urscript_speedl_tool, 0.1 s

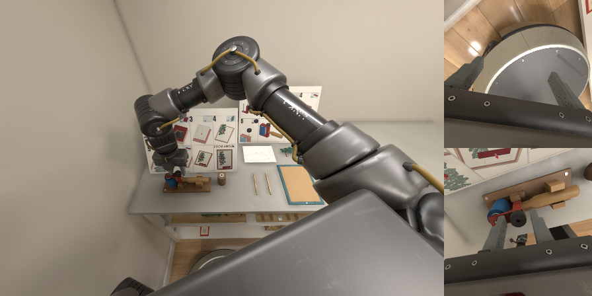R -180 512 322, 1 100 0, 100 -1 -5, 40. L -256 1067 -112, 17 97 19, 70 -26 67, 110. Head -22 49. Camera 1445, 0 75 66, 100 0 0

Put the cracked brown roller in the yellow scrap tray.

speedl(in_tool([-0.002, 0.004, -0.006, 0.07, 0.02, -2.04]), a=5) # right
rq_move(162) # right
speedl(in_tool([0.000, 0.000, 0.000, 0.00, 0.00, 0.00]), a=5) # left
rq_move(0) # left
set_head([0.00, 0.00])
